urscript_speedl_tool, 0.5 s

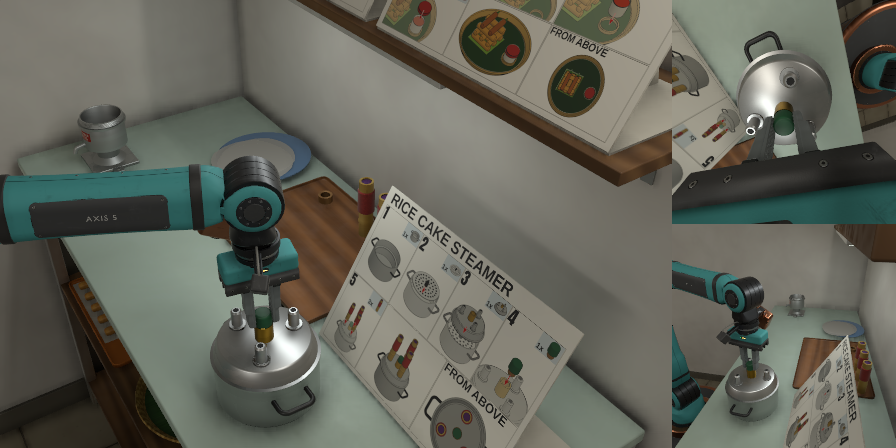R -119 805 874, 0 100 0, -93 0 -36, 26. Camera 968, -1 59 81, 100 1 0

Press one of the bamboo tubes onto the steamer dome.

speedl(in_tool([0.000, 0.000, -0.024, 0.01, 0.00, 0.00]), a=5)
rq_move(139)
